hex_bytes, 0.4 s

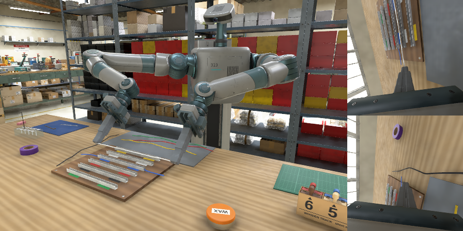R -287 311 853, -38 66 -64, 35 75 57, 0. L 3 312 680, -39 67 -63, 35 74 57, 0. Camera 350, 0 25 97, 100 1 0

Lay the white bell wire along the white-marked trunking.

8107FD7FC8037FE812FDB80A803803800800800FFF
